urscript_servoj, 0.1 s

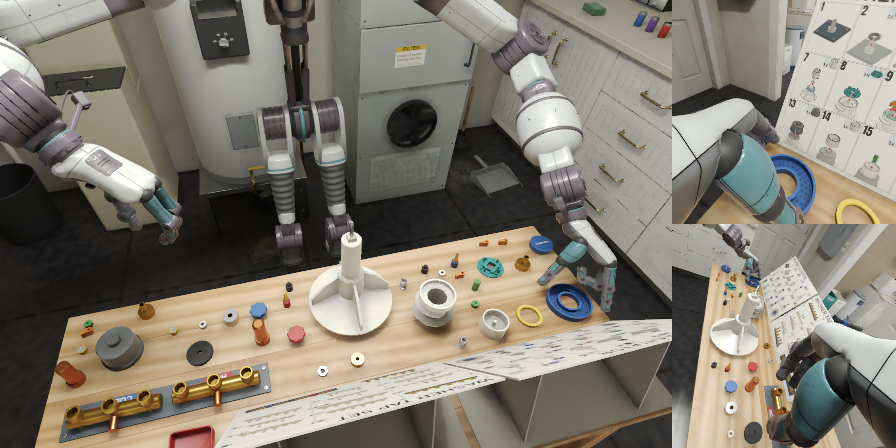R joints 41 79 -35 117 99 -60 -29, 527 -353 334, 0 1 -100, 53 85 1, 49, tips 21 23 153, 34 93 155, 9 93 155. L joints 19 60 -33 88 24 -30 96, 679 519 45, 40 -41 -82, -71 -71 1, 81, tips 21 11 153, 22 -127 154, 8 -54 93. Torso joints 564. Camera 1079 -138 835, -68 15 -72, 23 97 -2
servoj([0.7137, 1.3708, -0.6053, 2.0409, 1.7216, -1.0432, -0.5135]) # right
rq_move(150) # right
set_thumb([0.021, 0.023, 0.153]) # right
set_index([0.034, 0.093, 0.155]) # right
set_middle([0.009, 0.093, 0.155]) # right
servoj([0.3331, 1.0462, -0.5697, 1.5386, 0.4263, -0.5197, 1.6789]) # left
rq_move(82) # left
set_thumb([0.021, 0.011, 0.153]) # left
set_index([0.022, -0.127, 0.154]) # left
set_middle([0.008, -0.054, 0.093]) # left
set_torso([0.564])

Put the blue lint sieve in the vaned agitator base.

rq_move(149) # right
servoj([0.3336, 1.0423, -0.5718, 1.5278, 0.4265, -0.5117, 1.6746]) # left
rq_move(83) # left
set_thumb([0.021, 0.010, 0.153]) # left
